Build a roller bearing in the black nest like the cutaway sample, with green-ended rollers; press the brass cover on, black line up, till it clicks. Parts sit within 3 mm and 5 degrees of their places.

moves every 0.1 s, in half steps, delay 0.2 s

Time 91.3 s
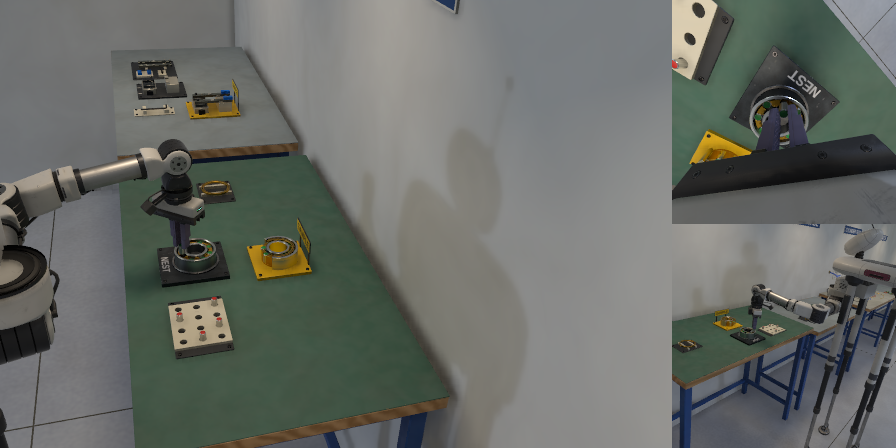C531 R418720570500600500407500537013e342672523

hold
R500502500
R498504501e499510503
R498512501
R498520501
R500522500
R500520500500500500512
R500512500
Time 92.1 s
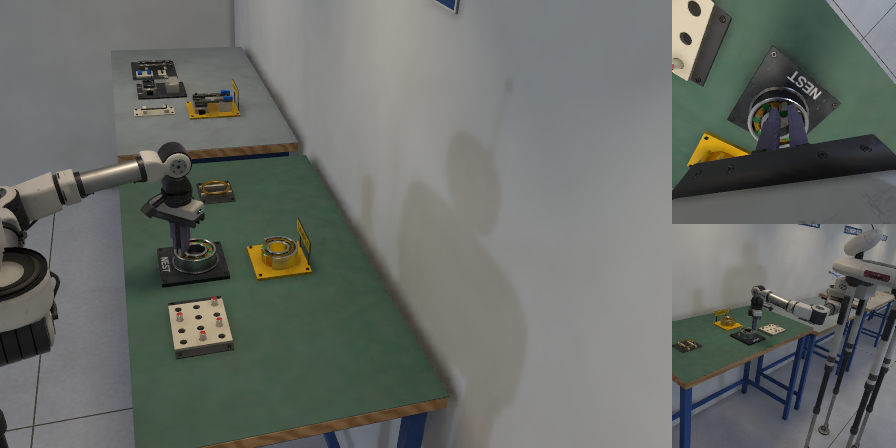C531 R418723570500600500407500537013e342675523

R500506500
hold
hold
hold
R500486500
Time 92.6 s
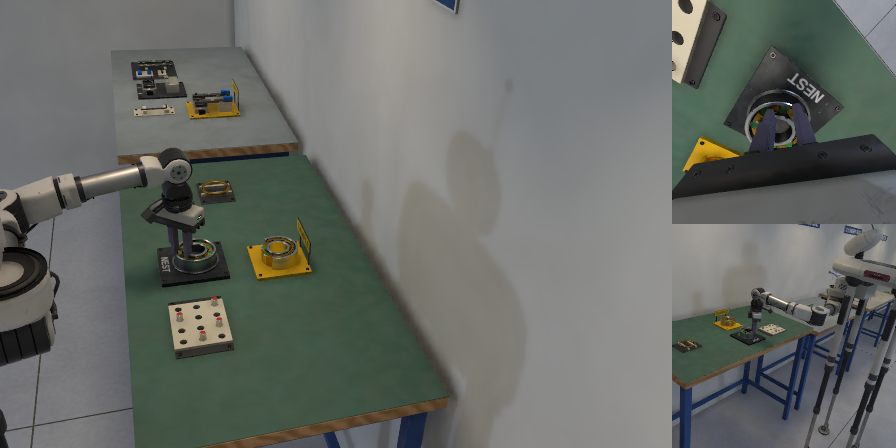C531 R418725570500600500407500537025e342676523

R500474500
R500468500
R500474500
R500484500
hold
hold
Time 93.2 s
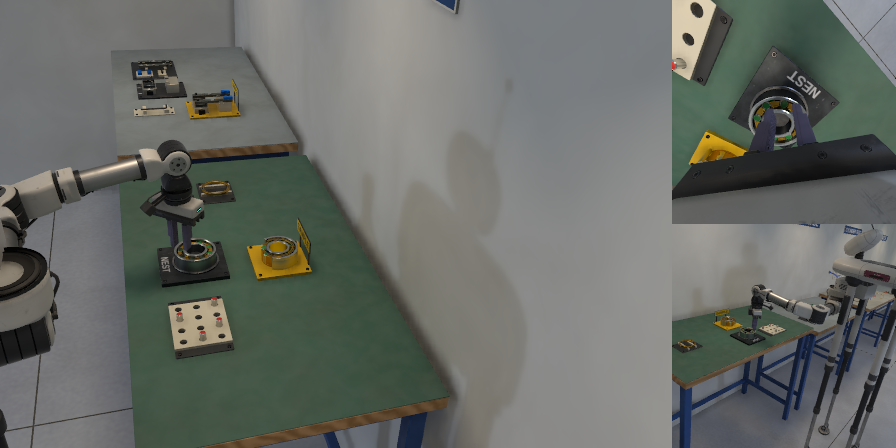C531 R418720570500600500407500537025e342673523

hold
B500501500
B500504500
B500510500
B500516500
B501521500
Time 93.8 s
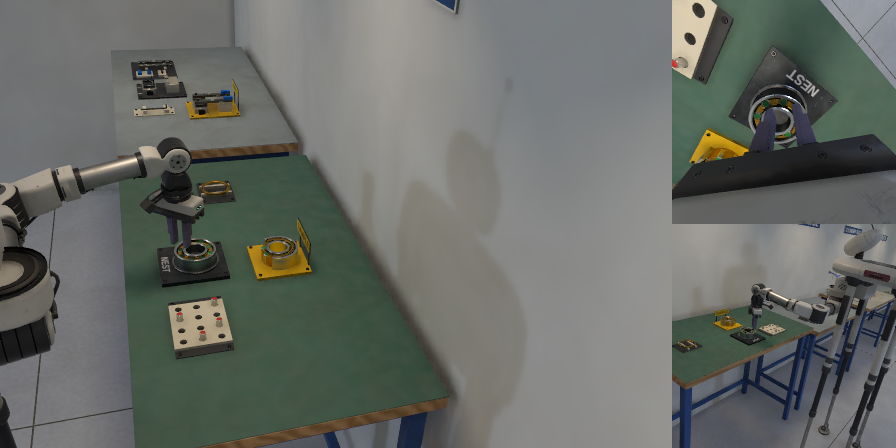C531 R417719571500600500407500537025e341673525

B501525500
B501529500
B500534500
B500537500
B501540500
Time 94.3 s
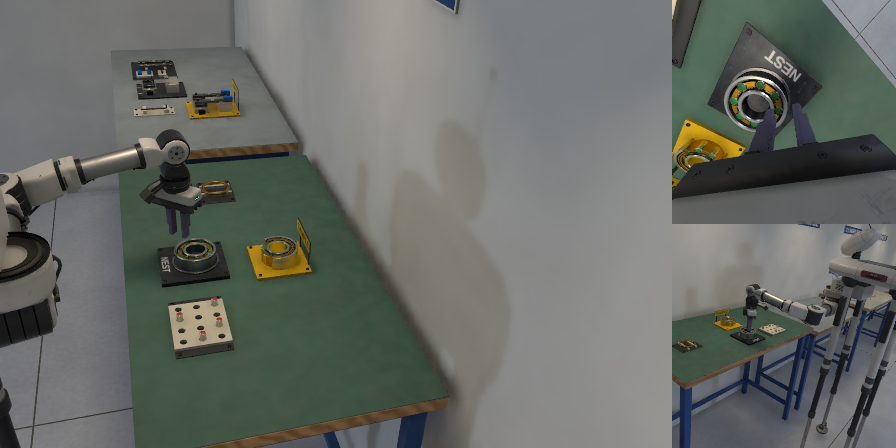C531 R413719584500600500407500537025e338673538

B501542500
B501544500
B501545500
B501546500
B501545500
